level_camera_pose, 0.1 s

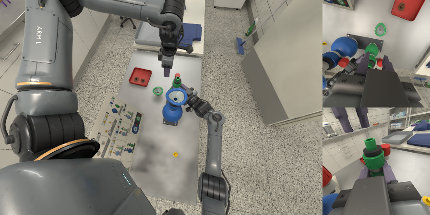R 91 585 382, -60 14 79, 79 0 61, 38. L 32 482 409, 0 100 0, 16 0 99, 40. Base. Head 49 67. Camera 1508, 0 92 39, 100 0 0
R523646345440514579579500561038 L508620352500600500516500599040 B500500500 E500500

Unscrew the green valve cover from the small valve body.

R523646345440514579579500561000 L514616349500600500555500583040 E499500
